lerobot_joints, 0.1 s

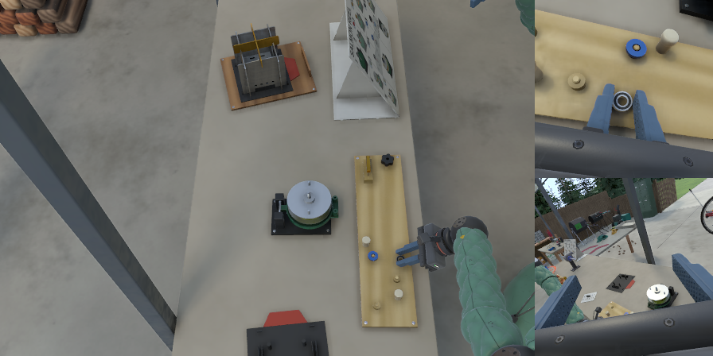R joints 34 26 -8 129 -103 65 -4, 688 -109 561, 44 89 -7, 89 -45 -12, 110. L joints 75 57 -122 122 6 -73 -64, 646 321 27, 69 22 -69, 30 -95 0, 24. Torso joints 861. Camera 589 1027 1484, 29 -48 -83, -92 -37 -10
{"right_j1.pos": 33.6, "right_j2.pos": 25.6, "right_j3.pos": -8.1, "right_j4.pos": 128.7, "right_j5.pos": -102.6, "right_j6.pos": 64.6, "right_j7.pos": -3.7, "right_grip.pos": 100, "left_j1.pos": 75.0, "left_j2.pos": 56.8, "left_j3.pos": -121.7, "left_j4.pos": 122.4, "left_j5.pos": 6.1, "left_j6.pos": -73.0, "left_j7.pos": -63.5, "left_grip.pos": 22, "t1.pos": 860.5}

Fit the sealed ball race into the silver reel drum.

{"right_j1.pos": 33.6, "right_j2.pos": 25.6, "right_j3.pos": -8.1, "right_j4.pos": 128.7, "right_j5.pos": -102.6, "right_j6.pos": 64.6, "right_j7.pos": -3.7, "right_grip.pos": 100, "left_j1.pos": 74.9, "left_j2.pos": 56.8, "left_j3.pos": -121.7, "left_j4.pos": 122.4, "left_j5.pos": 6.1, "left_j6.pos": -73.1, "left_j7.pos": -63.4, "left_grip.pos": 14, "t1.pos": 860.5}
